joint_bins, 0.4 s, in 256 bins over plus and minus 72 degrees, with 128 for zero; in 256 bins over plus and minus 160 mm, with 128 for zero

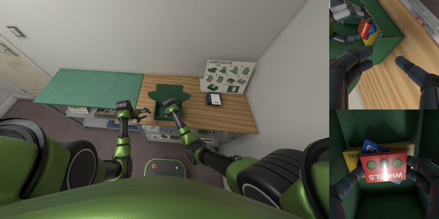R joints -28 15 78 -21 -58 -147, 575 3 860, 0 0 -100, -100 0 0, 64, tips 0 -40 145, 12 42 146, -12 42 146. L joints 10 -3 105 10 -102 -65, 495 173 914, 37 -66 -66, -40 53 -75, 36, tips 0 27 145, 12 -26 146, -12 -26 147. Torso joints 713. Base. Camera 100 5 1702, 49 3 -87, 7 -100 0

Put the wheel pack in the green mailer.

128 128 128 128 128 128 149 128 115 129 128 140 129 128 140 129 128 128 128 128 128 128 74 128 128 128 128 128 128 128 128 128 128 128 128 128
